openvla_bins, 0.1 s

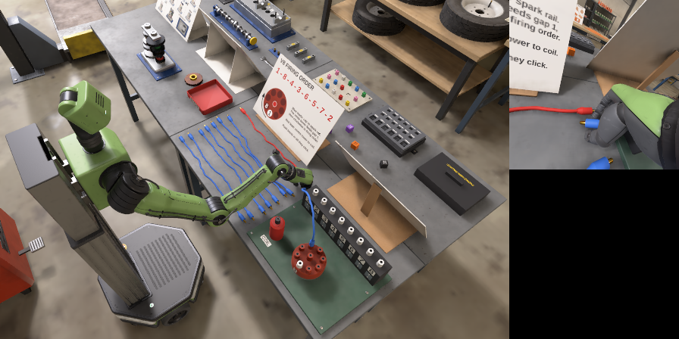R 196 59 1526, 5 47 88, 100 -7 -2, 14, tips 15 26 124, 15 68 126, 6 44 73, -10 40 66. Base. Camera 2113, 0 -58 -81

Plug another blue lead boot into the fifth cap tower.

128 128 128 128 128 128 37 128 128 128 128 127 128 128 128 128 128 127 129 128 128 128
